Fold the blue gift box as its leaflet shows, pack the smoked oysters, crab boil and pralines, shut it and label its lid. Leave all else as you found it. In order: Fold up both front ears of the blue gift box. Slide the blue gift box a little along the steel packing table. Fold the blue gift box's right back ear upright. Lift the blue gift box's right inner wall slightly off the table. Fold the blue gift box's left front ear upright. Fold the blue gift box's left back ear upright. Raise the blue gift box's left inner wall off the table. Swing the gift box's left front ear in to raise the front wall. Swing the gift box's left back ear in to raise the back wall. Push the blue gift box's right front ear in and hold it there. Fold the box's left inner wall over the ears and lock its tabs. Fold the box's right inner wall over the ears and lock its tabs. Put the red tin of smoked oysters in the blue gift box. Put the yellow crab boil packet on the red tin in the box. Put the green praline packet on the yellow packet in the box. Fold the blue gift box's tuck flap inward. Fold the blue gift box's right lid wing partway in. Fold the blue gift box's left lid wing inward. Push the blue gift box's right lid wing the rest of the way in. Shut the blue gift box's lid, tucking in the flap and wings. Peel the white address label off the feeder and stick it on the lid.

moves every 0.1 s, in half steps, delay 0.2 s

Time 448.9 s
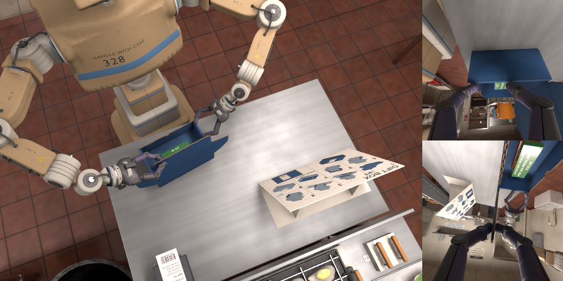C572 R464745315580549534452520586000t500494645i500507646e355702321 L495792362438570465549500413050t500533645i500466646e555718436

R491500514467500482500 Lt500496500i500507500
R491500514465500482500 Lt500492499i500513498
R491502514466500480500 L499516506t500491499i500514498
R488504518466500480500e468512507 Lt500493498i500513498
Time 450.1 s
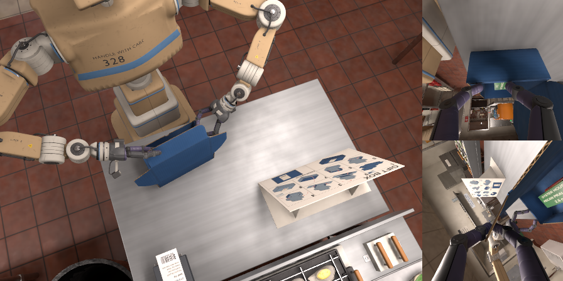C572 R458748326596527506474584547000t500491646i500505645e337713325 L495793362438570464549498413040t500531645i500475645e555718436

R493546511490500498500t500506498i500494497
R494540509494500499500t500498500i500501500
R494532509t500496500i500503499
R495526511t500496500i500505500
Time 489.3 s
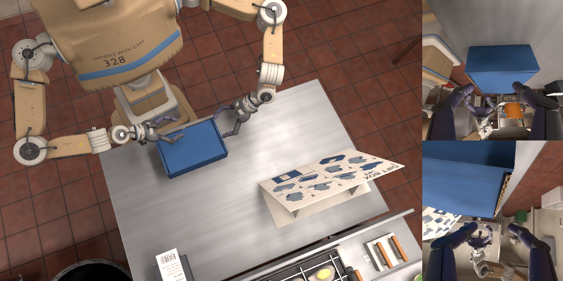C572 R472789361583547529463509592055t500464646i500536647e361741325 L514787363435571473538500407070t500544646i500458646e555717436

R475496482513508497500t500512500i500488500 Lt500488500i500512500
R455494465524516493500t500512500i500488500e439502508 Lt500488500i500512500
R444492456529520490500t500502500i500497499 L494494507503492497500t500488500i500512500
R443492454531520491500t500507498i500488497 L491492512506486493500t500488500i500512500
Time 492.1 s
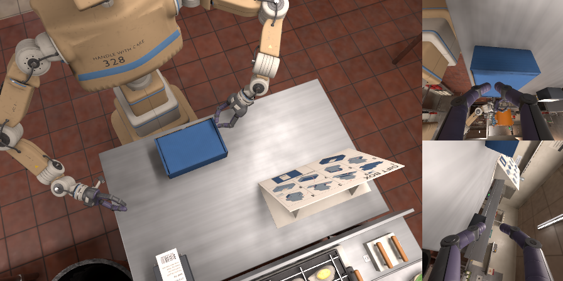C572 R421795283594505465513403522025t500479646i500521646e328754344 L513786366443576468550501413005t500511646i500490647e557717442

R471506440531520491500
R472506444528520492500
R481502465517514496500
R493498488
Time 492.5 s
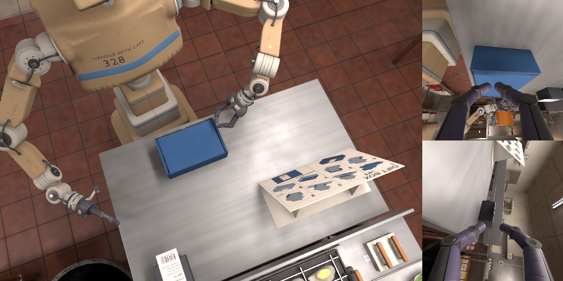C572 R414798270588508454508400499025t500479646i500521646e331756344 L513786366443576468550501413005t500511646i500490647e557717442

hold
hold
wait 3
R501496502 L501498502
hold
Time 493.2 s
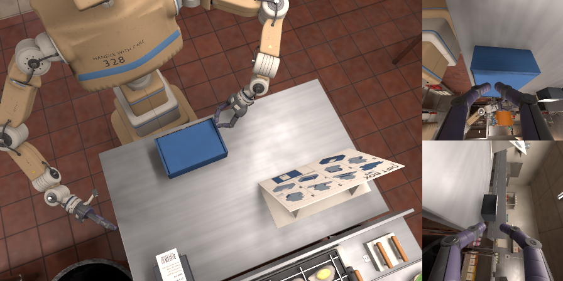C572 R414798268587509452508400496025t500479646i500521646e331756344 L513786366443576468550501413005t500511646i500490647e557717442

hold
hold
B503501503
B510504511
B521508523
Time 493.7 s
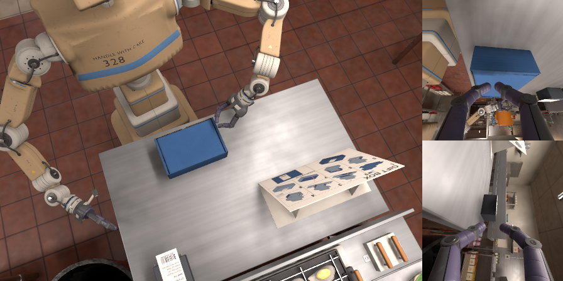C572 R414798268587509452508400496025t500479646i500521646e331756343 L513786366443576468550501413005t500511646i500490647e557717443

B530511533
B535513538
B536514539
B533513536
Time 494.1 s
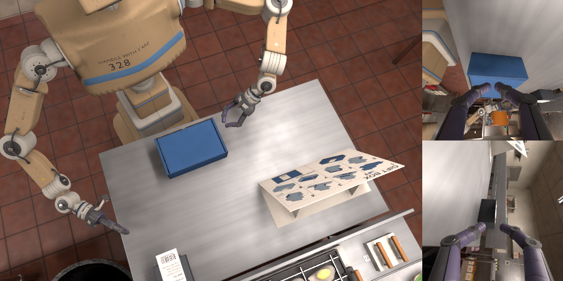C572 R433798261590509458508400496025t500479646i500521646e349756328 L525786366445576464556502417005t500511646i500490647e565717446

B524509527
L494494507500500500500 B514505516
hold
hold
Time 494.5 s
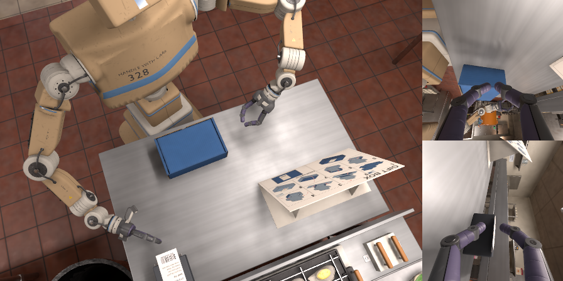C572 R459798255594509467509400497025t500479646i500521646e365756316 L541786368448575459563502422005t500511646i500490647e572717451

hold
hold
hold
hold
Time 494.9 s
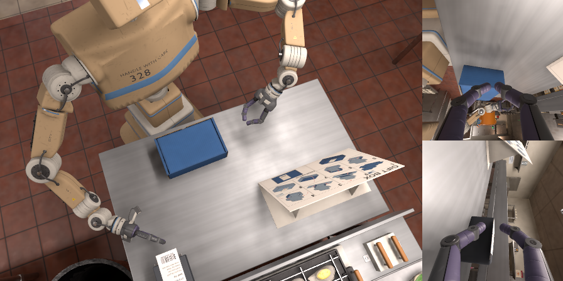C572 R459798255594509467508400497025t500479646i500521646e365756316 L541785368449576459563502423005t500511646i500490647e572717451

hold
hold
hold
R500496500
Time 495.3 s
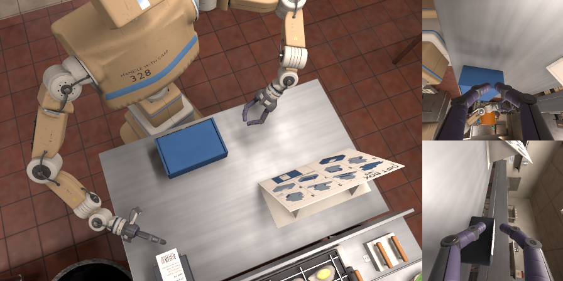C572 R460798255594509467508400497025t500479646i500521646e365756316 L541786368448576460563502423005t500511646i500490647e572717451

R506496485
R509496469t500505500i500495500
R511498463
R510496467t500505500i500495500
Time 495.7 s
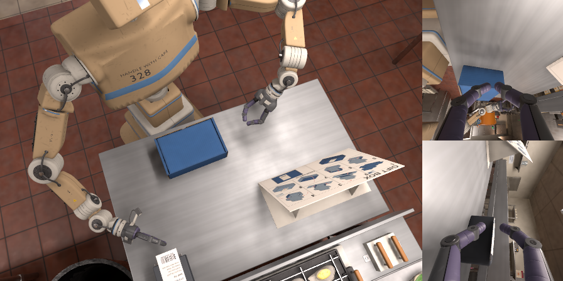C572 R461798252594509467508400497023t500480646i500520647e368756315 L541786368448576460563502423005t500511646i500490647e572717451

R509496471500502500500t500505500i500495500
R508496475t500505500i500495500
R505496487t500505500i500495500
Rt500505500i500495500
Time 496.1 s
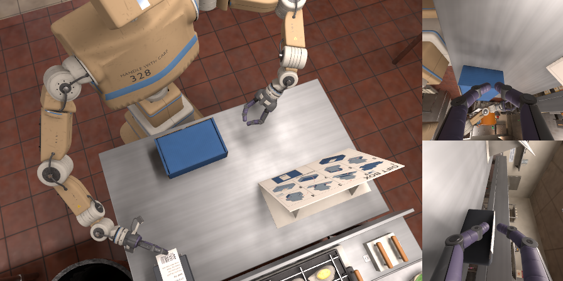C572 R463798245594509467508400497010t500487646i500513647e376757313 L541786368448576460563502423005t500511646i500490647e572717451

Rt500505500i500495500
Rt500505500i500495500
Ri500495500
Rt500507496i500489494
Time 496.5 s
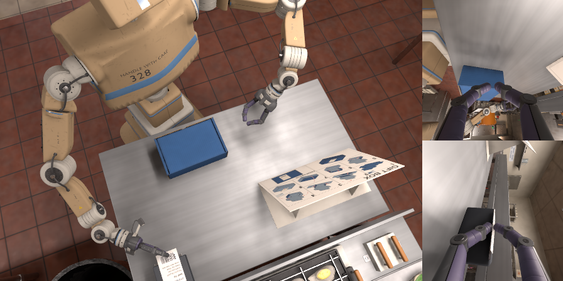C572 R463798244594509466508400497000t500493646i500509647e376757313 L541786368448576460563502423005t500511646i500490647e572717451

Rt500514491i500478487
Rt500520488i500471481
R497496503i500472483 L497496497500500498500
R495488513 L487492468504504491500
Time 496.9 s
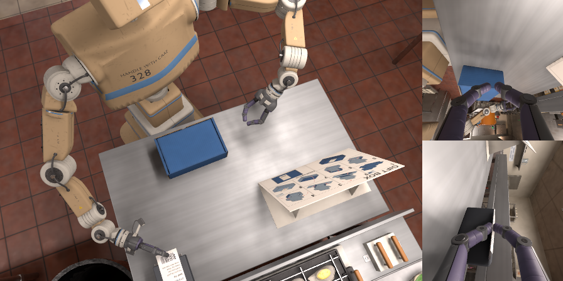C572 R463798244594509466508400497000t500495645i500506646e377757313 L541786368448576460563502423005t500511646i500490647e572717451

R491480521 L478488437510510484500
R487468530 L470486419513512478500
R487454528 L468486417514512476500
R490436526 L470486417514512476500
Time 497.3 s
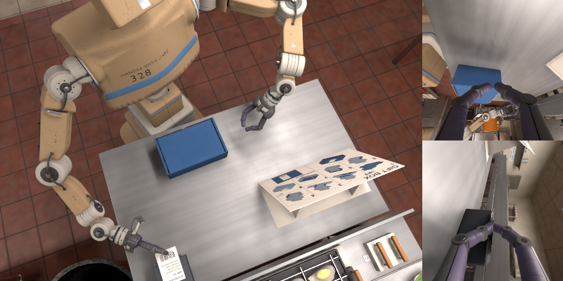C572 R461793248594509466509400497000t500495645i500506646e370755313 L537784355455584469558501419005t500511646i500490647e569713435

R494424525 L475486424513512478500
R500414525500498500500 L484490453508508485500
R511416531502496500500 L493494484
R526436555504496501500
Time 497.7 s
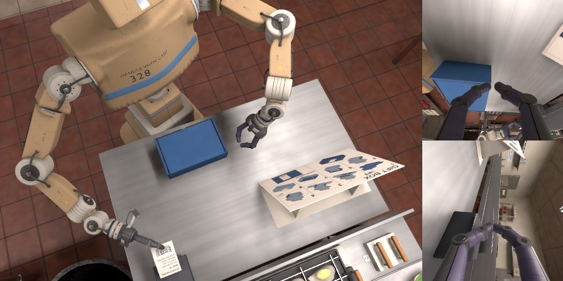C572 R460781252594509466509400497000t500495645i500506646e359746313 L533783342463590478552501415005t500511646i500490647e556706413

R539466581508494502500e488484499
R546486595510494500500e498496500
R549492600510494500500
R550494602510494502500
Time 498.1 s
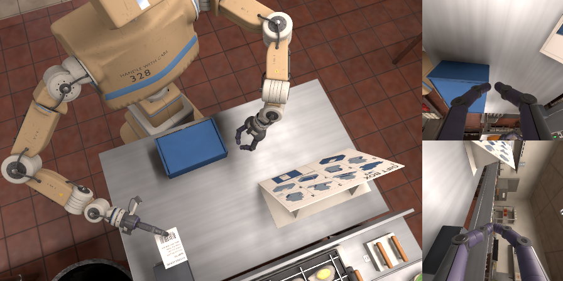C572 R468772266594512469510401492000t500495645i500506646e355742313 L533783342464591478552500415005t500511646i500490647e556706412

R551494606510492502500 L499498504
R550494604510492502500
R550494602510492502500
R551494600508494502500
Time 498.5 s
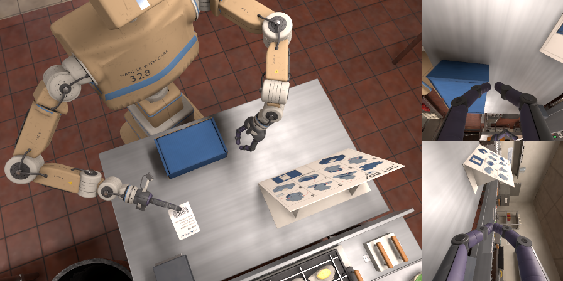C572 R478772287595515474512402485000t500495645i500506646e357745313 L533783342464591478552500415005t500511646i500490647e556706412

R550494602510494502500e541534499
R550494604510494502500e549536501
R550494604510494502500
R548494602510494502500
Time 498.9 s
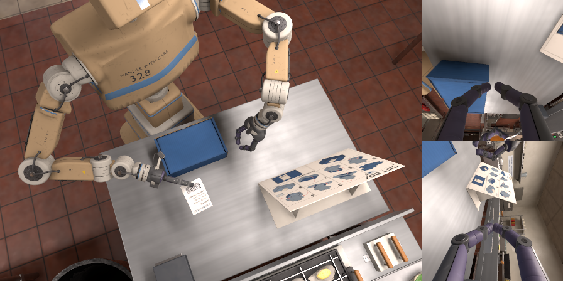C572 R488771308596518479514403479000t500495645i500506646e365752313 L533783342464591478552500415005t500511646i500490647e556706412

R550494602509494504500
R549496600509494504500
R550496604510494502500
R550494604510494502500e578548537
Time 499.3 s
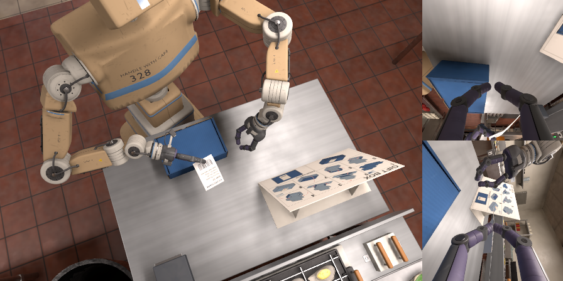C572 R498771328596522485517405473000t500495645i500506646e377763318 L533783342464591478552500415005t500511646i500490647e556706412

R545494597508494502500e576540536
R529496562506496501500e548522523
Re518508510
hold
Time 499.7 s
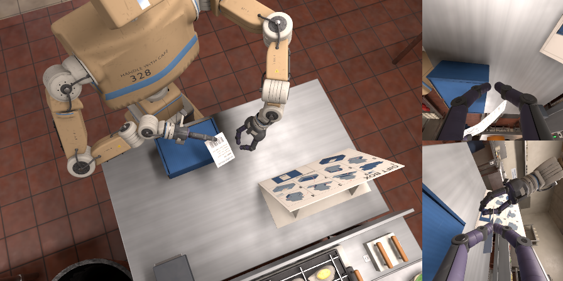C572 R508770346597524489520407468000t500495645i500506646e391772325 L533783342464590478552500415005t500511646i500490647e556707412

hold
hold
hold
B496499495
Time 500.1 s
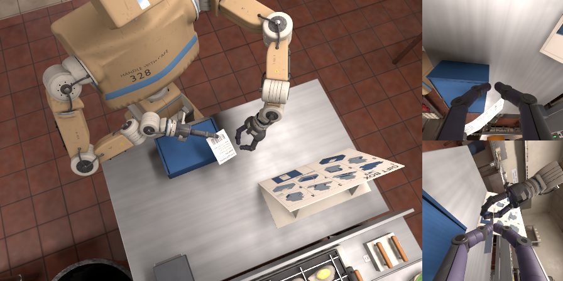C572 R508770346596524490520407468000t500495645i500506646e391772326 L533783342464590478552500415005t500511646i500490647e556706412

B484494483
B469489466
B458486455
B455486451
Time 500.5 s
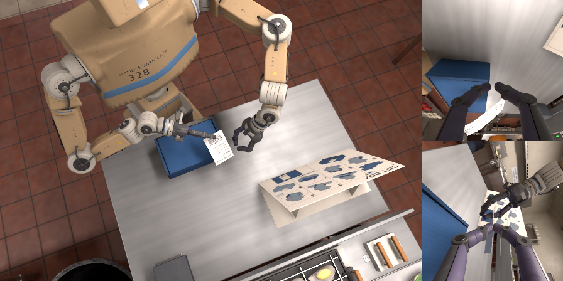C572 R500771346596524485519407467000t500495645i500506646e381772332 L525783341462590480548500412005t500511646i500490647e550706411

B462487459
B475491472
hold
hold
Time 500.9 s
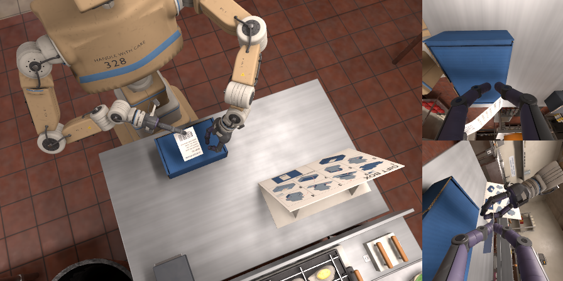C572 R475770350594524474514407465000t500495645i500506646e358771348 L499782342461591484538500407005t500511646i500490647e534706407

hold
hold
hold
hold
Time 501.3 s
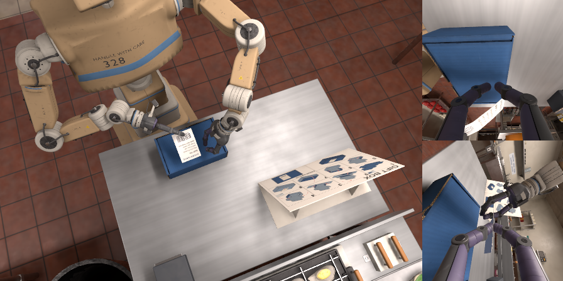C572 R476771349593524474514407465000t500495645i500506646e358771348 L501783341460590484537500407005t500511646i500490647e534706407

hold
hold
hold
hold
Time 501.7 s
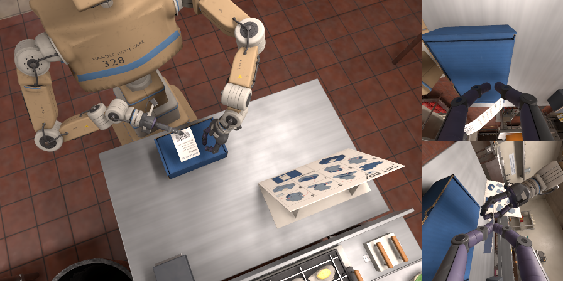C572 R476770349593524474514407465000t500495645i500506646e358772348 L500783341461590484538500407005t500511646i500490647e534706407

R499520504502500500500 L494500501
R499542506504502501500 L488504499
R498552508505502503500 L482506498
R497546512507502504500 L482506496
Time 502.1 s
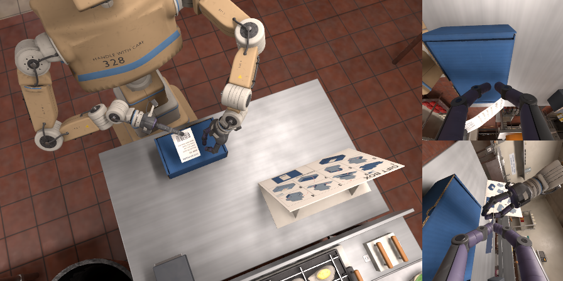C572 R476775350593525474514408464000t500495645i500506646e357773350 L499783341461590484538500407005t500511646i500490647e534707406

R495540513511502505500 L484506496
R494534515515500506500 L484506496
R495528513515500506500 L482504496
R495526511513500505500 L477506495500502500500
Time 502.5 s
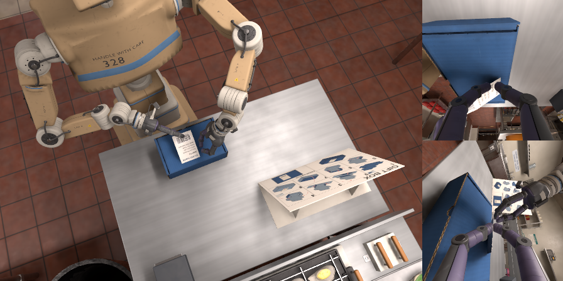C572 R475784352592530475517411457000t500495645i500506646e356775353 L496785340461590484537500407005t500511646i500490647e532708404

R496516507509500504500 L461510489
L450514484
L448522484
L460528487
